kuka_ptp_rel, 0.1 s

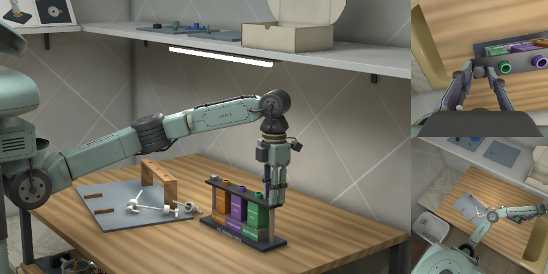R joints 3 104 80 56 -96 -106 128, 771 -334 150, 0 0 -100, 14 99 0, 32. Torso joints 620. Base. Camera -290 -1495 704, 57 78 -24, 81 -59 0

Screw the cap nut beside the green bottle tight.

PTP_REL {A1 0.00, A2 -0.18, A3 -0.35, A4 0.03, A5 0.31, A6 -0.16, A7 -11.89}
GRIP(38.7)
